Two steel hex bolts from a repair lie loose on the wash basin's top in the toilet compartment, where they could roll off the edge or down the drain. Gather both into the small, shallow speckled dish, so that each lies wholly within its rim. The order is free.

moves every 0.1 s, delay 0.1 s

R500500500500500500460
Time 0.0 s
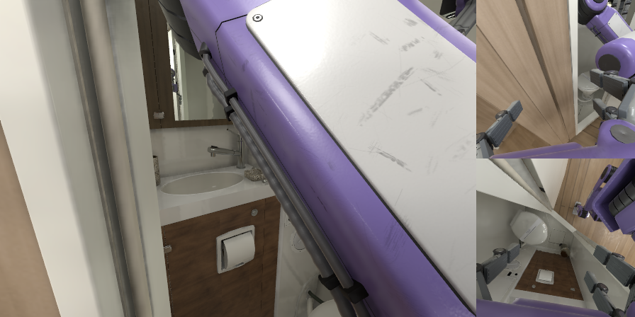C515 R569502310500600500412500452128e495477294 L426501242535545582592500461128e371547170

R500500508502498500460
R501501520504496500460
R503502533506494500500
R504503544509492499500e507500506
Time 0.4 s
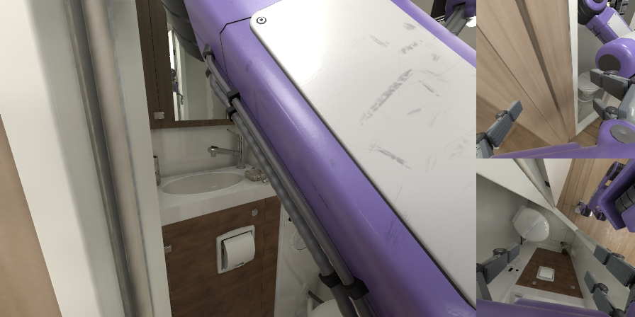C515 R570503316500600504414502448126e495477295 L426501242535545582592500461128e371547170

R504503549511490499460e507499505
R504503550511489499464e509499506
R502502550511488498500e508499506
R500501550511485496500e505500504
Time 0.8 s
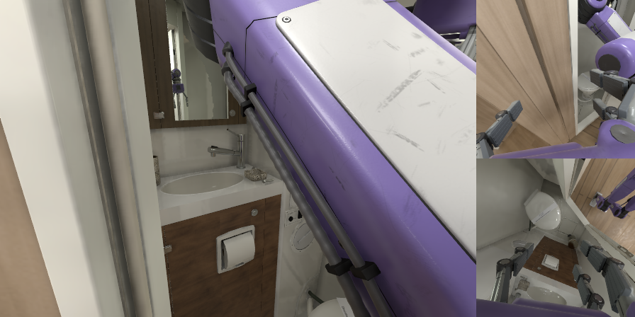C515 R572504337500598518423511437088e499477299 L426501242535545582592500461128e371547170

R496500550512480493500
R492499550512475489500
R489497550512472485500e490512506
R487496550512470483500e489516509
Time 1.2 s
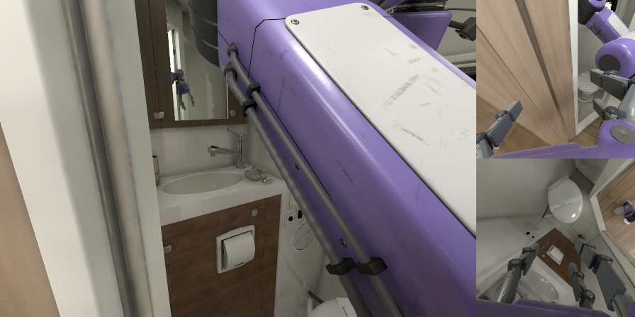C515 R569504359503594533450530419069e500478300 L426501242535545582592500461128e371547170

R486497550512469483500e491514508
R486497550512469483500e493517512
R486497549512469483500e496515512
R486497549512469483500
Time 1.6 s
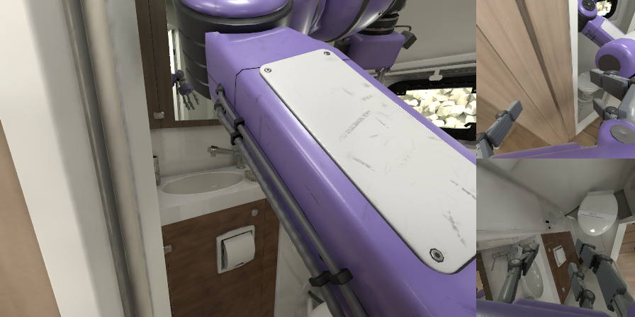C515 R564503380507586551500551414069e497485305 L426501242535545582592500461128e371547170

R484497548512470483500
R481496546511472482500
R476496544510473480500
R472497543509474479500
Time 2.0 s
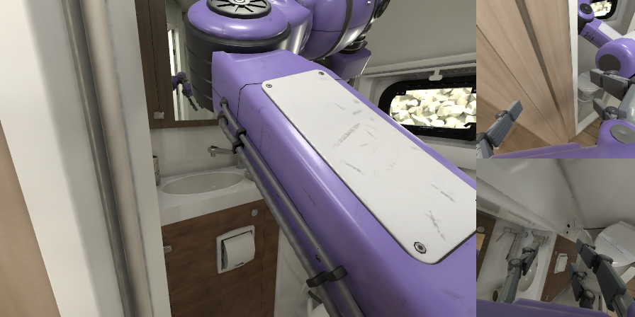C515 R556501401502576565549556433069e497489309 L426501242535545582592500461128e371547170

R470497542509476479500
R470497542509476479500
R470497541509475478500
R471497541509476478500
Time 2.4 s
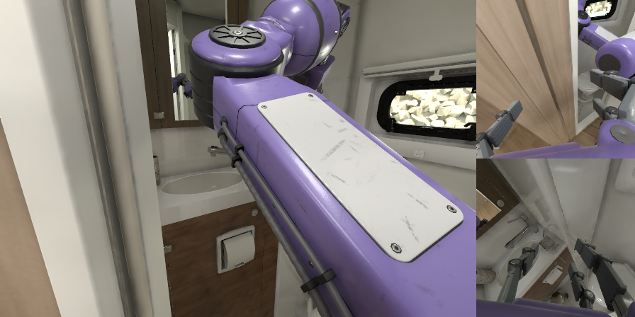C515 R543500420499567574585540465069e497494313 L426501242535545582592500461128e371547170

R470497541508476479500
R471498540508476479500
R474497536508479482500
R479498529507483485500
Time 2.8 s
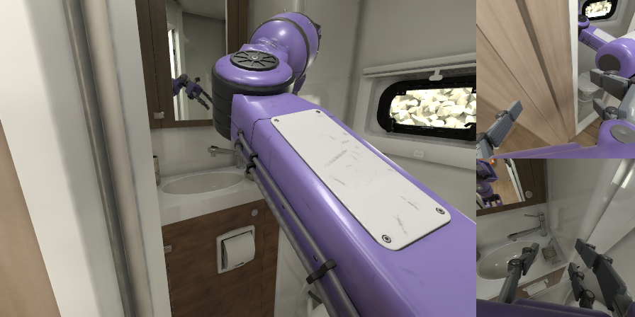C515 R531499437492561579599512501069e502498319 L426501242535545582592500461128e371547170

R486498518505488490500
hold
R499499501
hold
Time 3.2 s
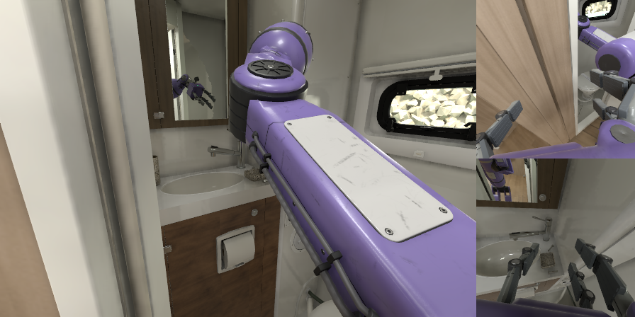C515 R526499443488558581599500515069e507500322 L426501242535545582592500461128e371547170

hold
R500502501 L500502501
R499507501e499505500 L500506501e499506504
R499513501e498511501 L499511501e498512506
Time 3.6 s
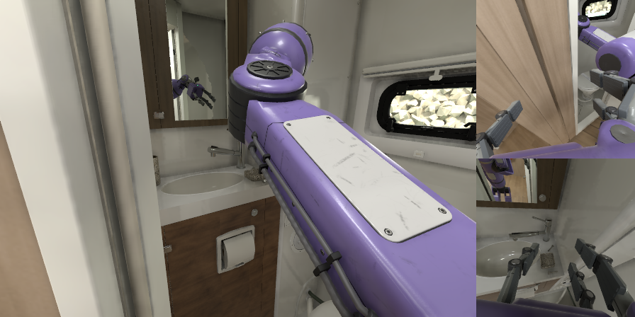C515 R526499444488557581599500515068e507500322 L426501242535546582592500461128e371547170

R499518501e497518503 L499516500e497516507
R500520501e496522503 L500520500e497520508
R500525500e494525503 L500525500e497525508
R500528500500500500500e492526503 L500528501e497528508
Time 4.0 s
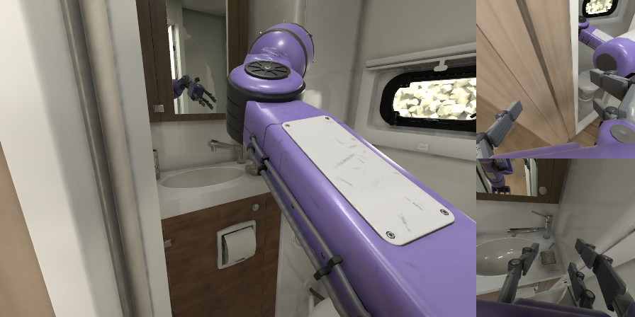C515 R527500442488558581599500515069e506499321 L426501241535546582592500461128e371546171

R500527500e493525503 L499527501e497526507
R500524501e494524503 L499524500499500500500e497524506
R500522500e495523503 L500522500e498521506
R500522500e496522503 L501521500e498521506
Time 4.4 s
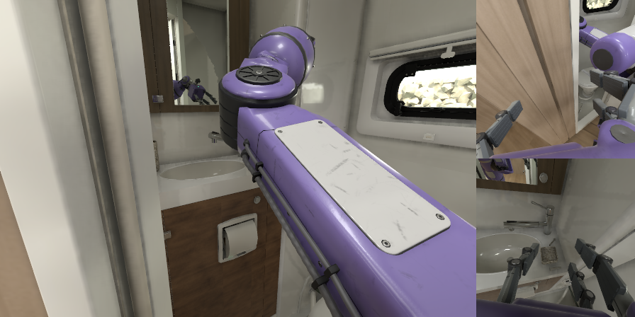C515 R528502440488557581599500515069e504501321 L427503239535546582592499461128e371549172

R500522500e496522503 L500521500e498521505
R499521500e496522504 L500521500e497522506
R499523500e495524504 L500523500e497523507
R500523500e495524504 L500523501e497523506
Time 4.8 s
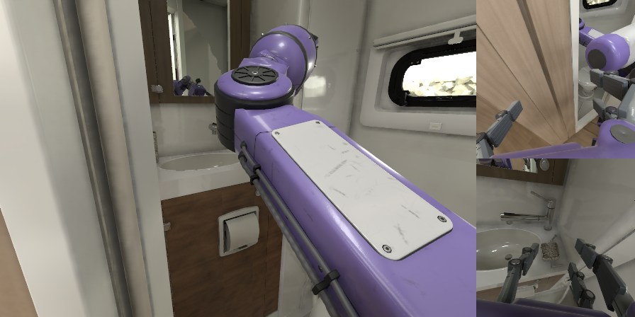C515 R529502438488558581599500515069e503501320 L429503236535546582592499461128e371548173

R500522501e495524504 L500523501e497523506
R501522500e496523505 L500522500e497522507
R501521500e496523505 L500521499e497522507
R500520500e496522504 L500520500e497520507
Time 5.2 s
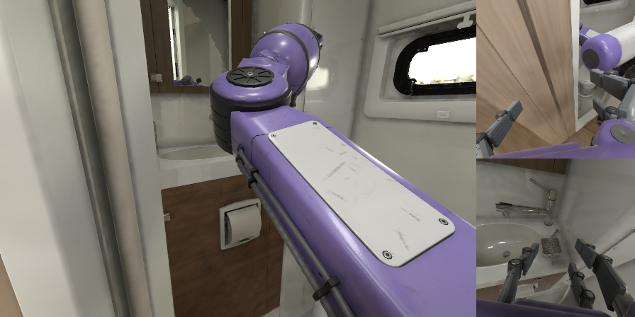C515 R530501435488558581599500515069e502501319 L430502234535546582592499461128e371548173

R500521500e495523505 L500521500e497521508
R500518499e495522505 L501519499e497519507
R501515499e496518504 L501516499e497516506
R501511499e498515503 L501512499e497512506
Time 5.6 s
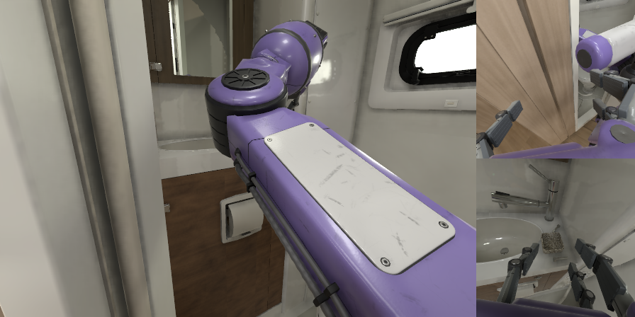C515 R532501433488558581599500515069e501502318 L432502231535546582592499461128e371547173

R500506499e500513503 L501507499500500500500e497508506
R500501499e501506501
Re501501500 L500500499
hold
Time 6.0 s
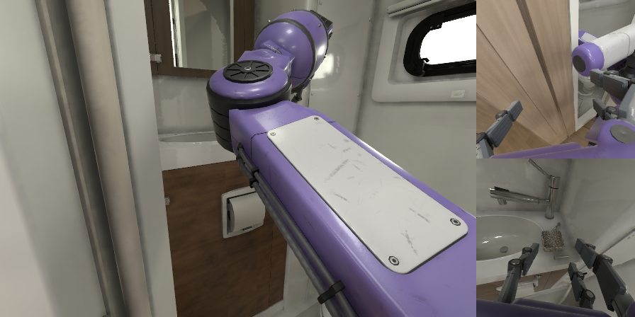C515 R533496430488557581599500515069e502501317 L433498229535546582592499461128e371544174

hold
hold
R495506510501501500460
R491510520502502500460
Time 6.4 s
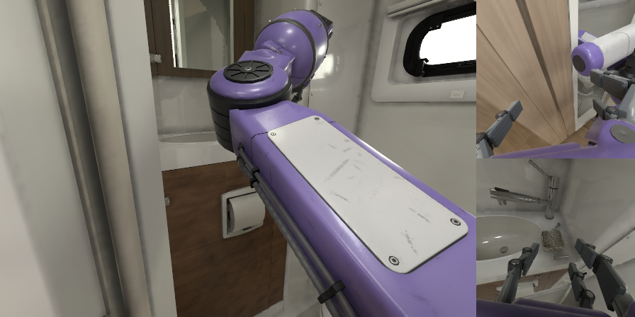C515 R533497431488557581599500515069e502501317 L433499229535546582592499461128e371544174

R486515530502502500460
R483518536502503501500
R482518538503504501460
R483518537504503500460
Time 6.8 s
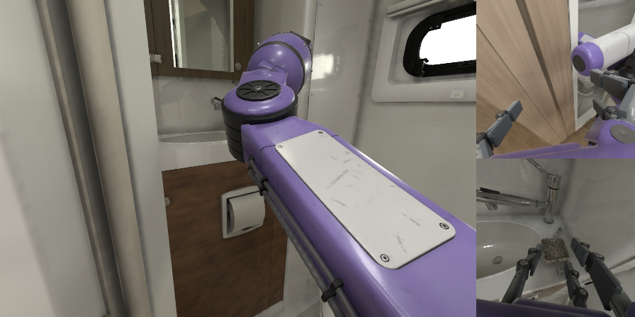C515 R527503444491555583599500510042e506506322 L433499229535546582592499461128e371544174

R485518533504502500467
R488518528503502501500
R492517519
R495516511
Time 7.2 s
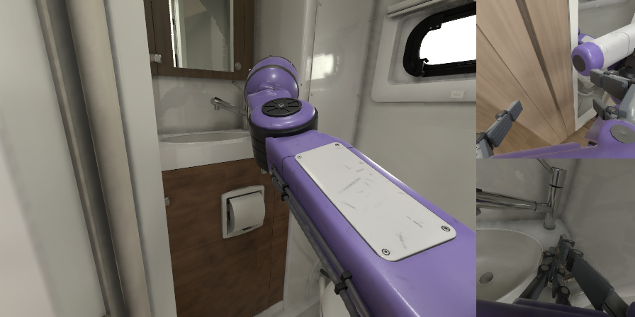C515 R521511458494552585600500507000e515512328 L433499229535546582592499461128e371544174

R494513504
R491509499
R486505492
R482505488
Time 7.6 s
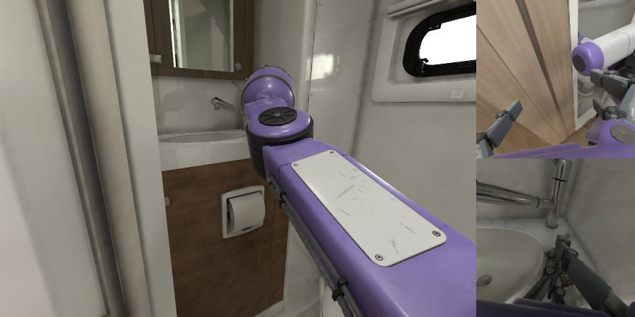C515 R518515459494551586600500507000e514515329 L433499229535546582592499461128e371544174

R480504486
R481502486
R482501486
R485501486500499500500 L500500500501500500500
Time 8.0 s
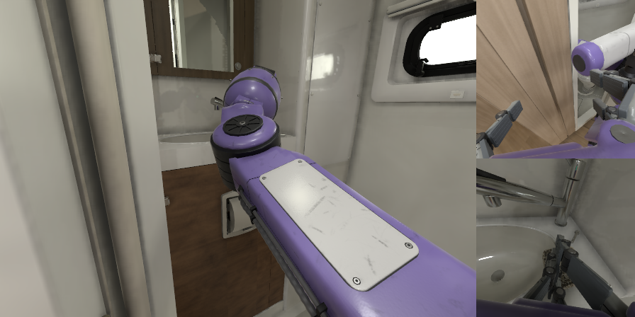C515 R510516453494551586600500507000e502518324 L433499229535546582592499461128e371544174

R493500489501495500500
R503500493502490500500
R513500496502486501500
R519500498503483501500
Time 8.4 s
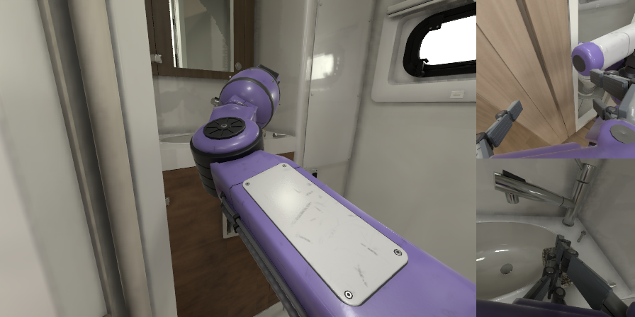C515 R508516448484549586598500518000e495518321 L433499229535545582592500461128e371545174

R521500497503484501500
R519500494503486501500
R515500488502490501500
R512500483501494500500
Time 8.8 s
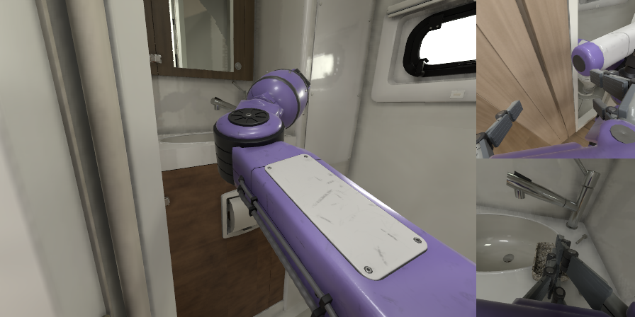C515 R517516446465545582592500539000e502515323 L433499229535545582592500461128e371545174

R507500480500497500500
R506501479
R506501479
R506501479
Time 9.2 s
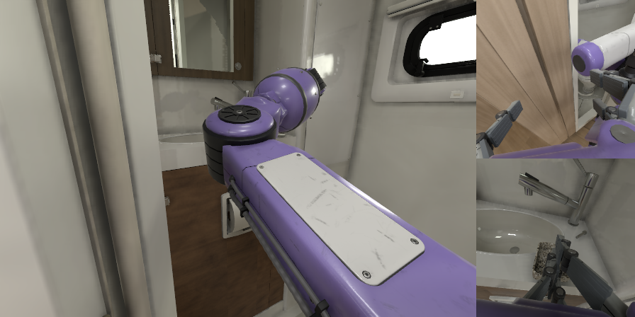C515 R520516437462544581590500543000e499514321 L433499229535545582592500461128e371545174

R505501482
R504501487
R502501494
hold
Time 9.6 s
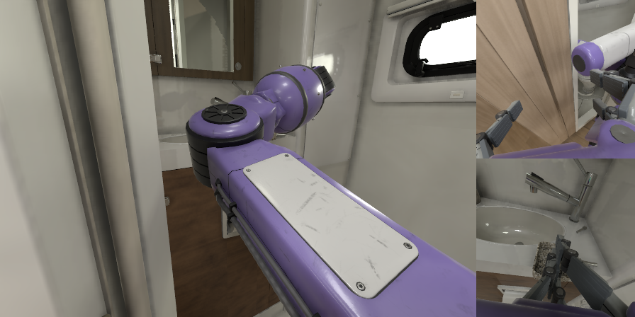C515 R522516430462544581590500543000e494514318 L433499229535545582592500461128e371545174

R500500500
hold
hold
hold
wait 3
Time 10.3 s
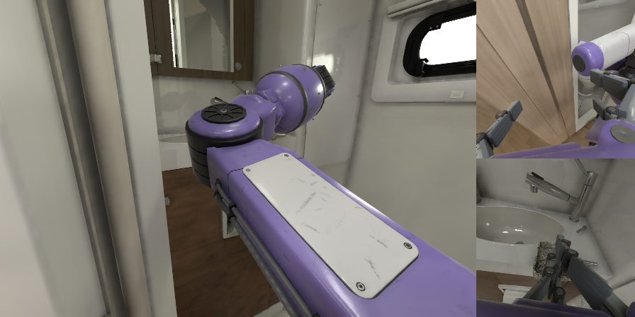C515 R522516430462545581590500543000e494514318 L433499229535545582592500461128e371545174

hold
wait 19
R499493502500500500540
R499486502499501502540
R503483497496503508540
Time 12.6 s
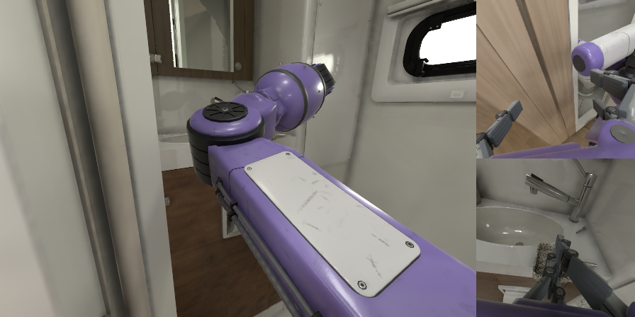C515 R522514431462545581591500542000e494513318 L433499229535545582592500461128e371545174

R507483490494505515540
R512488483491508524540
R515494478489510531528e502474488
R513503479488510534500e501482491
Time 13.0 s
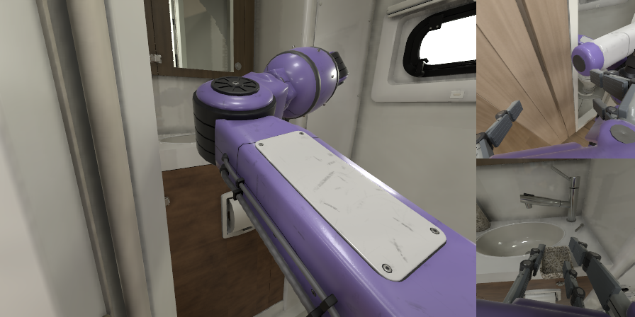C515 R526509425457542580590531532051e497506317 L433499229535545582592500461128e371545174

R511511483489509536500e501495498
R508519489490508537500
R507523493491507537500
R505525494492506537500
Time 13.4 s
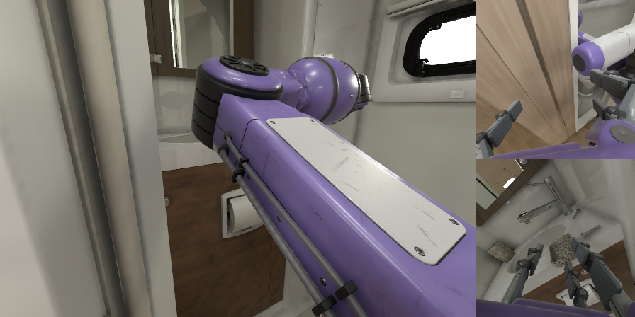C515 R530514418448528581561578513052e497501314 L433499229535545582592500461128e371545174

R504525496492506536500
R500525501492505532500
R497522506493503526500
R494516510495502517500
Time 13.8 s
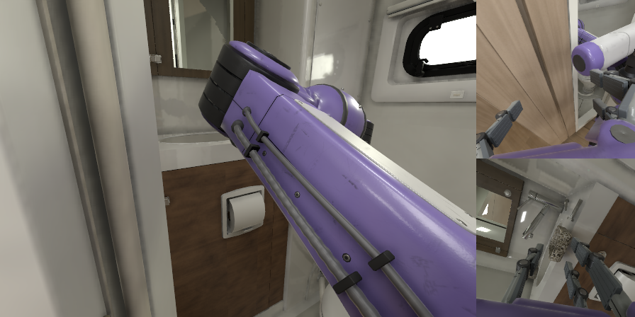C515 R531525418446509583515599499052e501497315 L433499229535545582592500461128e371545174

R493508513498501508500
R491503513499500502500e502502502
R491501513e501501501
R492499511
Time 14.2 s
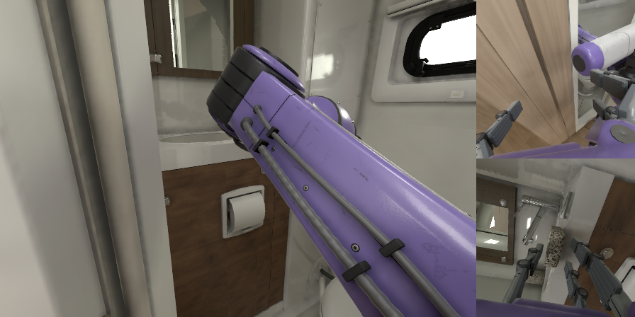C515 R528528423446505584503600496052e503498316 L433499229535545582592500461128e371545174

R494500509
hold
hold
R500500500
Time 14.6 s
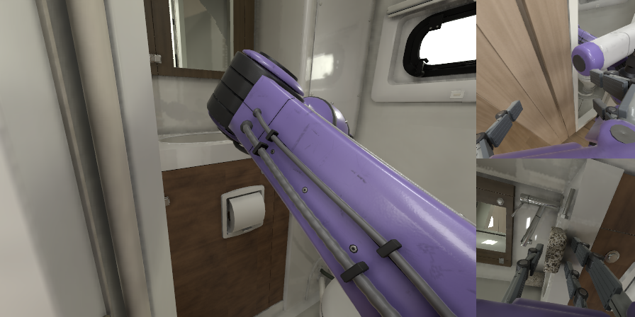C515 R526528426446505584503600496052e503499317 L433499229535545582592500461128e371545174

hold
R500500500500500500460
R500500500500500500460
R500500500500500500460
R500500500
hold
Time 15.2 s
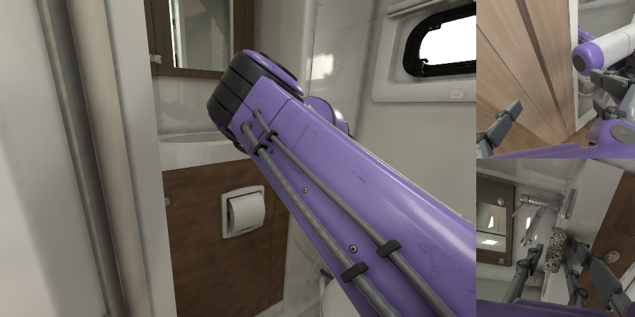C515 R525528427446505584503600496050e503499317 L433499229535545582592500461128e371545174

R500500500500500500460
R500500500500500500470
hold
hold
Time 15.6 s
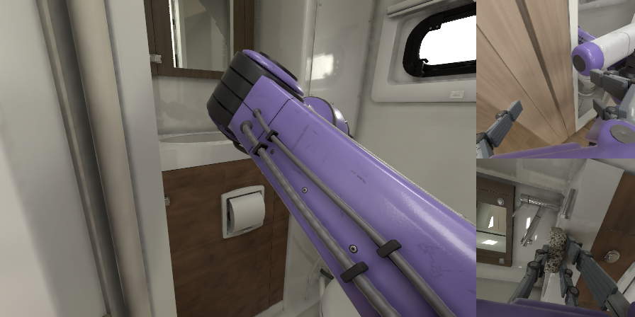C515 R525528426446505584503600496028e503499317 L433499229535545582592500461128e371545174

hold
R500493500
R501485500
R501478499502500497500
R501474500504500493500
R501473503508500486500
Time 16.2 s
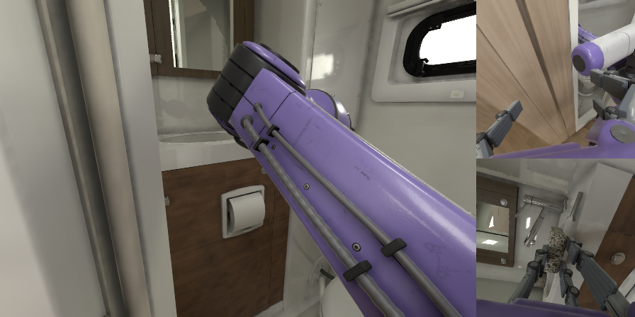C515 R526523426446506584505600496028e503497316 L433499229535545582592500461128e371545174

R501474506513500477500
R502476509516501471500e492511502
R502477510518501467500e493514504
R501480511518500466500e493519506
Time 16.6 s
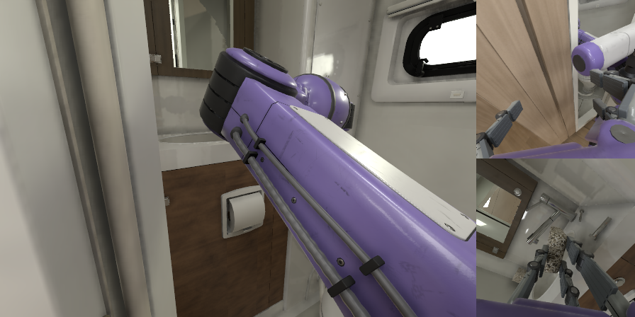C515 R527512429448509585537592512028e500499315 L433499229535545582592500461128e371545174

R499485512518500465500e495520508
R498491515517500465500
R497495516516500465500
R497498517516501464500
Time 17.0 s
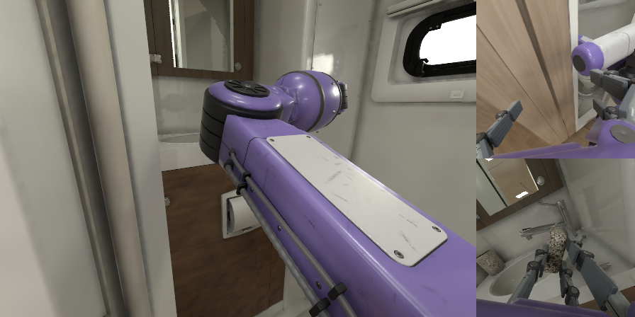C515 R526505434454513588578554532028e498508319 L433499229534545582592500461128e371545174

R496498517516500464500
R496498517516500465500e500522507
R497498517516500465500e500511503
R498499516514500464500e502510504
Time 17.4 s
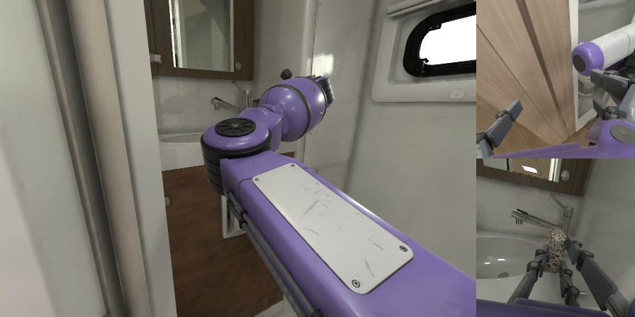C515 R525504442463516591592497538028e498519322 L433499229534545582592500461128e371544174

R498499516513500463500e503509504
R500501516511499463500e508512508
R501501516509499463500e511515509
R502502516507498462500e513511508
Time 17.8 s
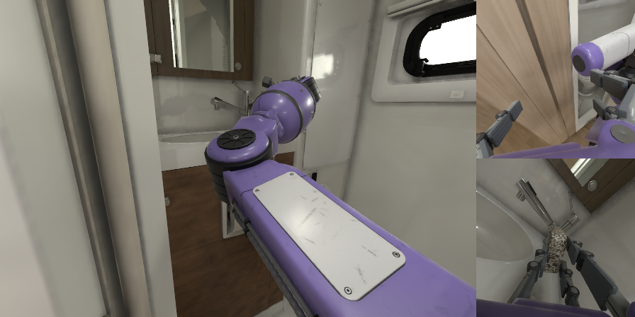C515 R524504450471517594573441534028e500524325 L433499229535545582592500461128e371544174

R502501516506498462500e513503507
R503503516506498463500e514504508
R502504517506499466500
R501508519504500474500
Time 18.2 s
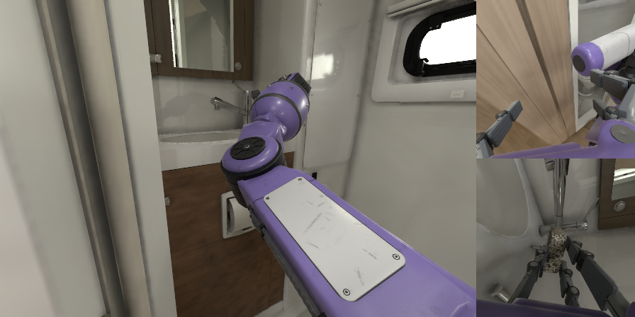C515 R525505457480523595527408528028e506527328 L433499229535545582592500461128e371545174

R498513520503500483500
R496516522502500491500
R495517522501501496500
R496515519
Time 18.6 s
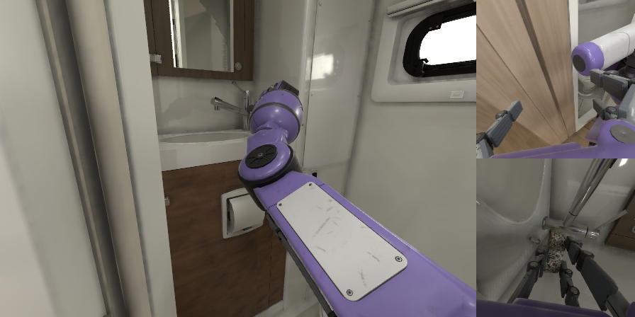C515 R524511466487525596498403525028e514530332 L433499229535545582592500461128e371545174

R497512514501501500500
R499506508
hold
R500498499
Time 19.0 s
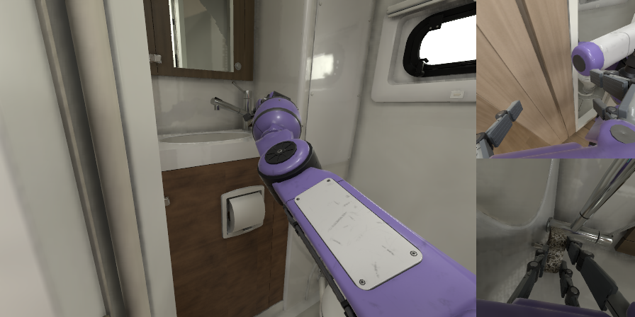C515 R522516473490524596497403524028e522529334 L433499229535545582592500461128e371545174

hold
hold
R502501503501497500500
R505501505502493500500
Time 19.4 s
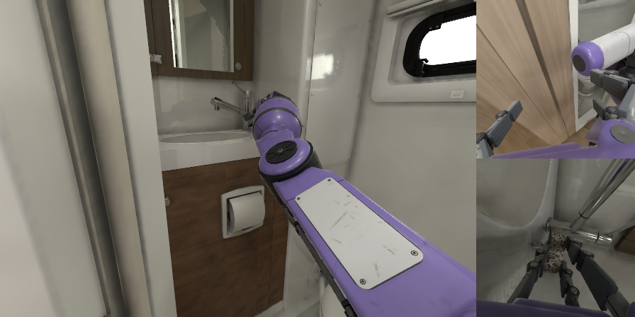C515 R522516473489524596497403524028e521529334 L433499229535545582592500461128e371545174

R507503506502492501500
R506504505502493501500
R503505503502495501500e512496501
R502506500
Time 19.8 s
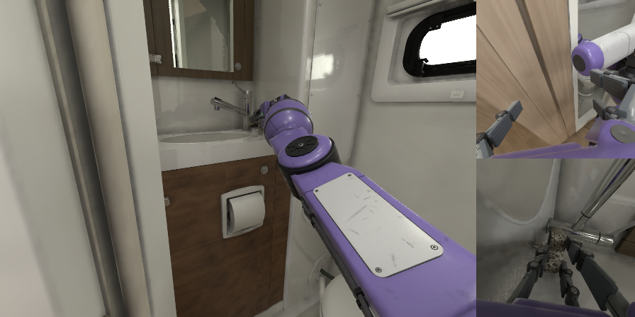C515 R524518475479522595495402521028e531527335 L433499229535545582592500461128e371545174

R502504497499500500500
R502504495498500499500
R503500490497500499500e481499498
R504498485496500499500e475496495
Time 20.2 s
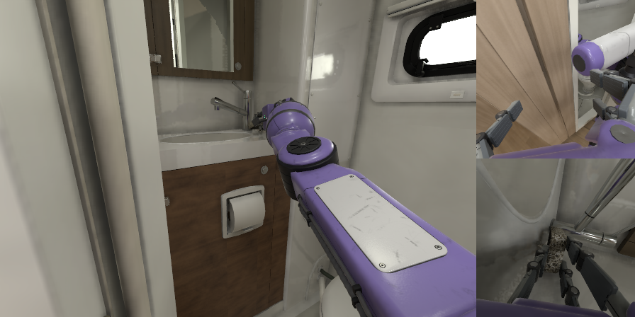C515 R525520474477522595495403522028e528528335 L433499229535545582592500461128e371545174

R504496481495500499500e474491493
R505496478494500498500
R504496477493500498500
R504495477493500498500
